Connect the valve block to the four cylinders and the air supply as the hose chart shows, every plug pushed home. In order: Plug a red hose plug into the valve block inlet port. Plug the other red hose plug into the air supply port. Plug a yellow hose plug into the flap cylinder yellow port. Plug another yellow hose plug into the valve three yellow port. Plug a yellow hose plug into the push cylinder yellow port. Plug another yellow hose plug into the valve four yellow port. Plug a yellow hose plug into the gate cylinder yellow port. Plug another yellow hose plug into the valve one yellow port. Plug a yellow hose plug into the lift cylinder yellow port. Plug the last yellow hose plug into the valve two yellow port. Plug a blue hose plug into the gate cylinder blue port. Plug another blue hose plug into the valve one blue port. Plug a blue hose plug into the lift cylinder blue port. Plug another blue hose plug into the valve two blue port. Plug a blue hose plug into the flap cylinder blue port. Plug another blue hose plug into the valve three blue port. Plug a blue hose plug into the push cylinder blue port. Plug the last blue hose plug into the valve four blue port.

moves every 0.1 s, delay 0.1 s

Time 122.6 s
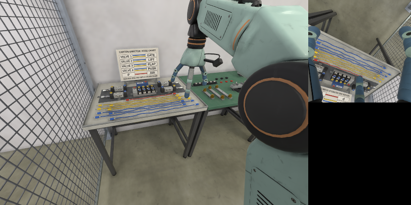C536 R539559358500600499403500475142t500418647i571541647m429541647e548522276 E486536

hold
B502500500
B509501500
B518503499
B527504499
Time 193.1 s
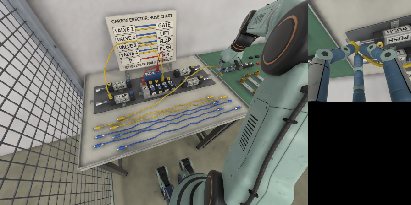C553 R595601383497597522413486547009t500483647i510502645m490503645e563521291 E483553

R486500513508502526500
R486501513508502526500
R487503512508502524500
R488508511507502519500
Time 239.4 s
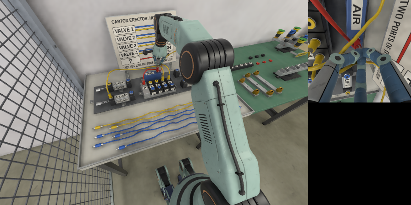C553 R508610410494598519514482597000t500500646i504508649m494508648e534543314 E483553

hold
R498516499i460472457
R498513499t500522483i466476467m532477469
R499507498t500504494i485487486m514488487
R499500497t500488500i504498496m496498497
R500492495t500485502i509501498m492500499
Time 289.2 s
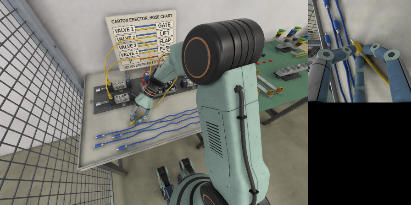C553 R476634321450568447547573549015t500485647i513508647m487508647e531529299 E483553

hold
hold
Rt500498500i486492493m514492493
hold
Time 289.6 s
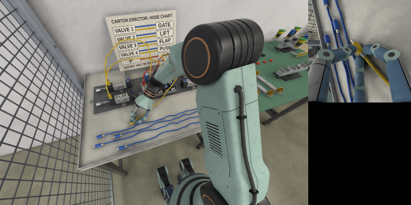C553 R476635320450568447547573549015t500485647i513508647m487508647e531529299 E483553

Ri485492492m513492493
Ri483494491m517494490
Rm518496490
Ri484497491
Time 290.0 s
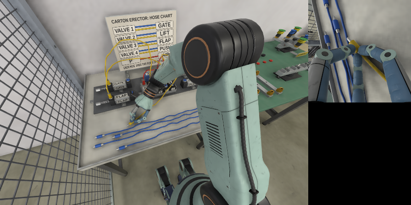C553 R476635320450568447547573549008t500483647i509501644m491500644e531529299 E483553

Ri484498491m516498491
hold
hold
Rt500502500i506508502m493509503
Ri507509502m492510503
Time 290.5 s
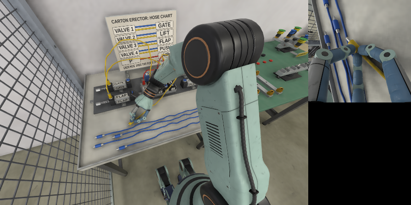C553 R476635320450568447547573549007t500483647i509500645m492500644e531529299 E483553

Ri507510502m492511503
Ri503504502m496505502
R500497500i500500501m500500501
R500495500i499499500
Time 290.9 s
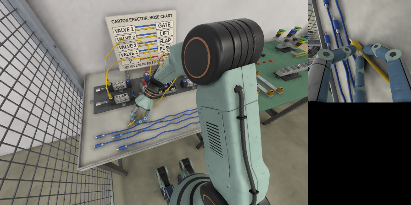C553 R476635320450568447547573549017t500485647i515509646m486509646e531529299 E483553

R500493500m501499500
R500491500m501499499
R500491501
R500493501
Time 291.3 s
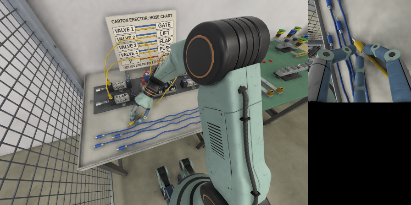C553 R476632320450568447547573549016t500484647i514508647m486509647e532528297 E483553

R500496500
hold
hold
hold
R504492503500501500500
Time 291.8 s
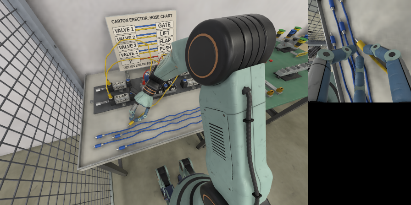C553 R476630321450568447547573549016t500484647i514508646m487508646e532527296 E483553

R508484506500503500500
R509483507500504500500
R507488506500504500500
R503499503
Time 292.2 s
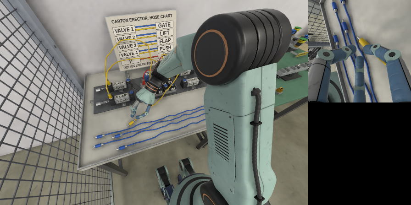C553 R478625323448568449549573548016t500484647i514508646m487508646e535525294 E483553

R499509499500501500500
R496514497
R496513497
R498507498
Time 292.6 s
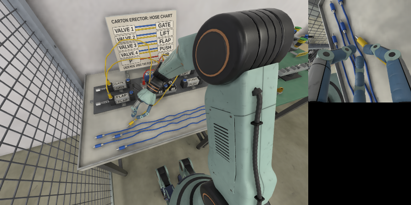C553 R478627323447568450550573546016t500484647i514508646m487508646e535525294 E483553

hold
hold
R496503497500499500500
R493506494500498500500
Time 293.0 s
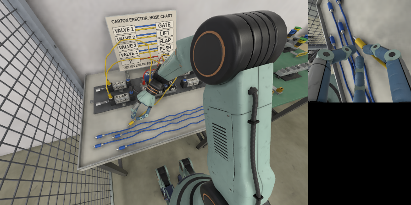C553 R478629322447568450550573546016t500484647i514508646m487508646e534526295 E483553

R493507494500498500500
R495507496500498500500
R497506499
R497506501
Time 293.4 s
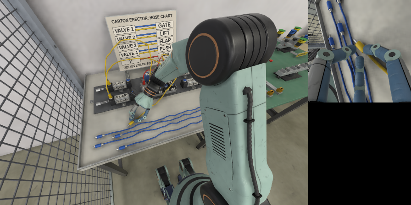C553 R475632320448568448548573548016t500484647i514508646m487508646e532527296 E483553

R496504503
R495502505
R497502504
R499504501
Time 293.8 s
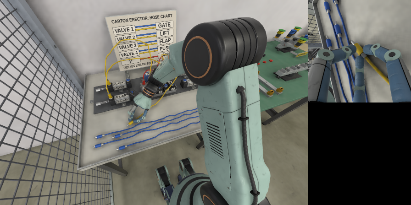C553 R473633321448568448548573548016t500484647i514508646m487508646e531529298 E483553

R500504499
R500504497
hold
hold
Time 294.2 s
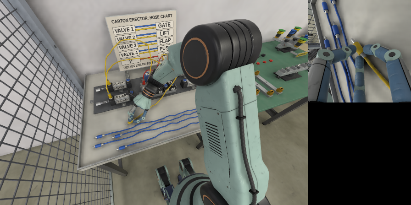C553 R473635321448568448548573548015t500484647i514508646m487508646e530529299 E483553

hold
Rt500498500i485492493m514492493
hold
Rm512493494
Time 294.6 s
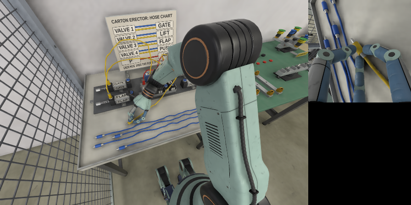C553 R473635321448568448548573548011t500484647i511506645m489506645e530529298 E483553

Ri491499496m510499496
Ri491500497
hold
hold
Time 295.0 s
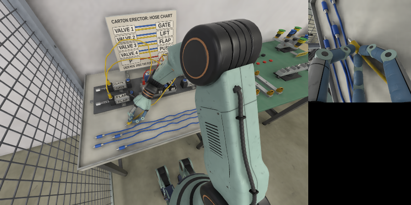C553 R473635321448568448548573548009t500483647i509502645m490502645e530529298 E483553

Ri491499496
hold
hold
R500495500
R500490500
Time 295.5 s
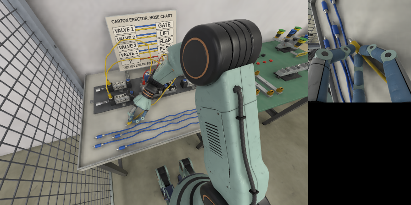C553 R473635321448568448548573548009t500483647i509503645m490503645e530529298 E483553

R502484500502499501500
R505479500505498503500
R511476500510496505500
R517474501515494508500
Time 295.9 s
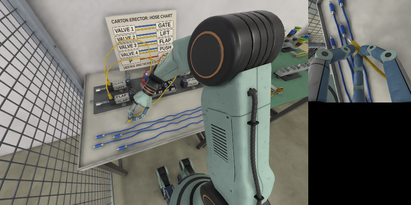C553 R475627321447569451545572553009t500483647i509503645m490503645e533525294 E483553

R521474500519492510500
R523474500521491510500
R524474501522491509500
R525473501523491509500
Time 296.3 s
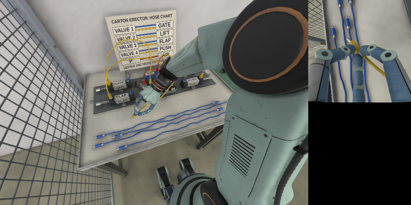C553 R484616322441573466528558577009t500483647i509503645m490503645e541516281 E483553

R525473501523490507500
R525474501524490505500
R524475503525490505500
R522477505524490504500
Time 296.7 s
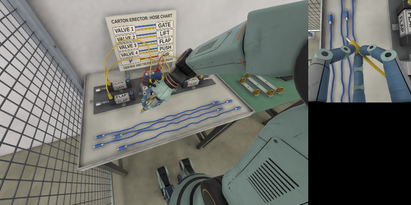C553 R495605323437576484510529595009t500483647i509503645m490503645e547509264 E483553

R519483513523489502500
R515489523523487501500
R510496532522486500500
R508500537521485499500
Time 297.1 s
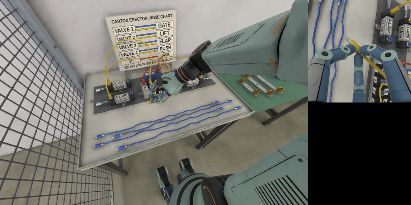C553 R502598331435576499492494599009t500483647i509503645m490503645e549507255 E483553

R507501539521484499500
R506502539521484498500
R506502539522484497500
R507502539522484497500
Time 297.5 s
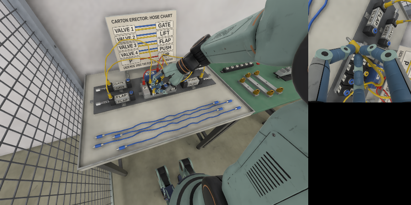C553 R505599348436576508468465588009t500483647i509503645m491503645e548509265 E483553

R507502538522484497500
R506502538522484497500
R506501537521485496500
R506501537521485495500
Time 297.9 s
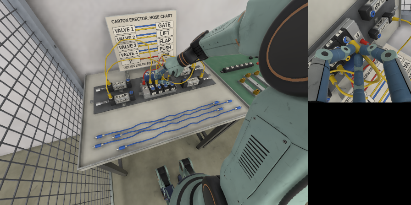C553 R508599365436575516447442562009t500483647i509503645m491503645e548513275 E483553

R506503535520485495500
R504505533519486495500
R501508527515490496500
R497512519510493498500
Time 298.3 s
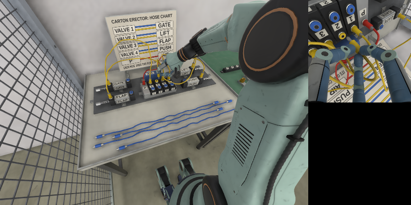C553 R510601380437574523432433530009t500483647i509503645m491503645e548517285 E483553

R496514510506497499500
R495513505
R497507501
R499502500500500500500
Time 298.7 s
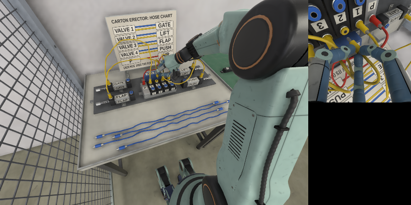C553 R508606384437573526430432522009t500483647i510503645m491503645e548520290 E483553

hold
hold
hold
hold
R500502500500500501500
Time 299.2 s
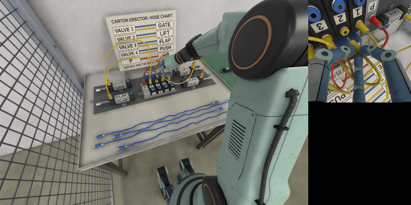C553 R508607384437573526430432522009t500483647i510503645m491503645e548520290 E483553

R500504500501500504500
R501506499502500506500
R501506499503500506500
R500506499503500506500
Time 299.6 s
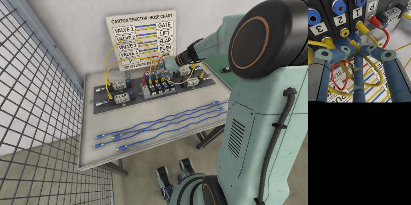C553 R508608384433569527434428521009t500483647i510503645m491503645e548521291 E483553

R500506500502500505500
R501506500501500504500
R501506500
R500506500
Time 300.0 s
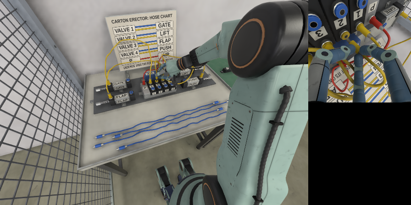C553 R508611384428563529439423519009t500483647i510503645m491503645e549522293 E483553

R500506500
R501506500
R501505500
R501506500
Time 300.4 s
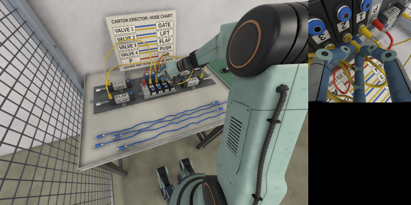C553 R508613384428563529439423519009t500483647i509505645m492504645e549523294 E483553

R501507500
R501508499
hold
R500505500m509495495
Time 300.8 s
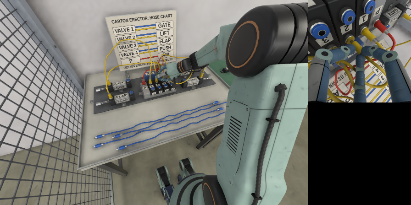C553 R508614384428563529440423519011t500483647i509507646m491506645e550523295 E483553

hold
hold
hold
R500507500
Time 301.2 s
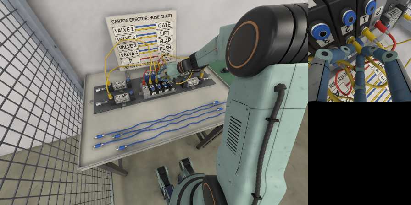C553 R509615384428563529440423519011t500483647i509507646m491506645e550523295 E483553

R500510500
R501513500
R501515499
R501517499
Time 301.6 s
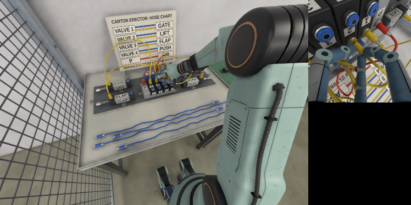C553 R509616384428563530440422518015t500483647i509512646m491511646e550524296 E483553

R501518500
R500516500
hold
Ri493489496
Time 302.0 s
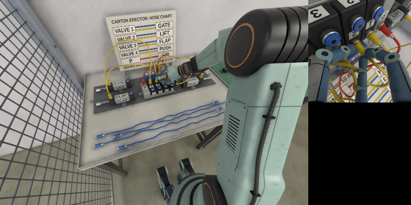C553 R510618383428562530440422517019t500482647i509515646m490514646e550524298 E483553

hold
hold
R497510501
R496504502
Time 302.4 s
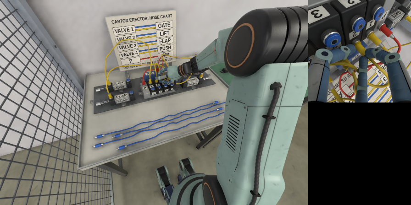C553 R510618383428562530440422517019t500482647i509515646m490515646e550524297 E483553

R494497502
R494491502
R495488502
R497491501m509499496
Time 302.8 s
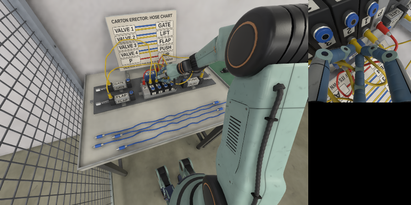C553 R508615383428563529439423519008t500482647i509504645m492504645e550523295 E483553

Ri493501498m507503498
Ri494500498m507503497
Ri494499498m507502497
Rm507501497
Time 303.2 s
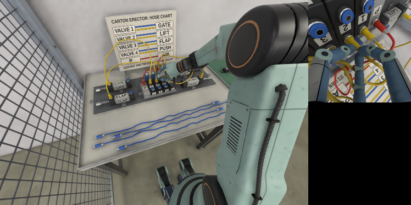C553 R508614384428563529439423519007t500483647i509502645m493503644e549523295 E483553

hold
hold
hold
hold
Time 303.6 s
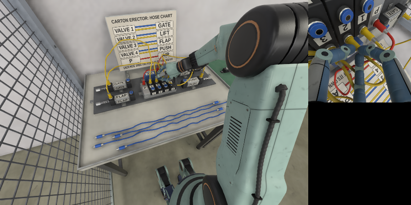C553 R508614384428563529439423519006t500483647i509501645m493503644e549523295 E483553

hold
hold
R502498499t500502500i501504500m498503501
R505497498i506508502m492505503
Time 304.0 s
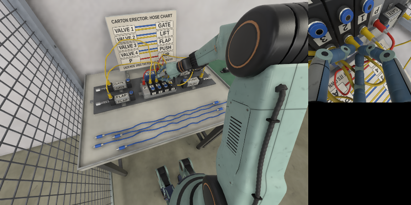C553 R508614384428563529439423519006t500483647i509501645m493503644e549523295 E483553

R510494496i507509502m490506503
R515490494i504504501m491504503
R522484491i501500500m494503502
R528478489
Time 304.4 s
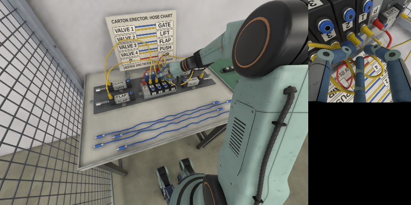C553 R513610381428563529439423519018t500485647i514509647m485509647e551521292 E483553

R533470487m500499500
R535463484m503498499
R532457481497502501500m504498499
R526453479492504502500
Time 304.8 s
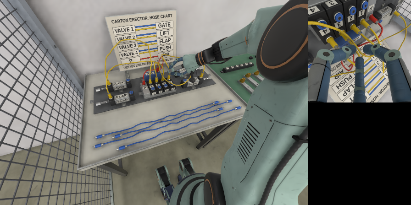C553 R528596375428563530440423520017t500484647i514508647m484509647e553516283 E483553

R516450475486507504500m502499499
R507449471482510505500
R500448468478513506500
R494450466477513506500
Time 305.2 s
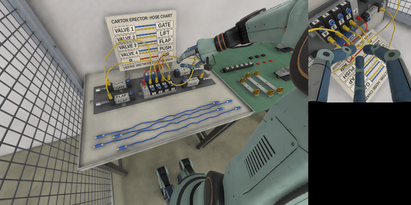C553 R534574364428565525448426543015t500484647i514508647m487508646e552511270 E483553

R487454464476513506500
R479461462476514506500
R469469461475514505500
R461477462476514504500
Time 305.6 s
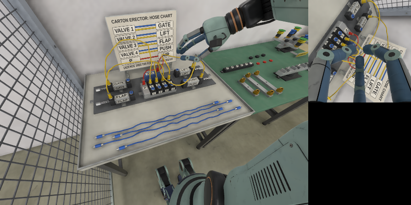C553 R527556347427567518467444576015t500484647i514508647m487508646e547507255 E483553

R455487464476514504500
R451495465476514504500
R449501468476514503500
R446506470476514503500
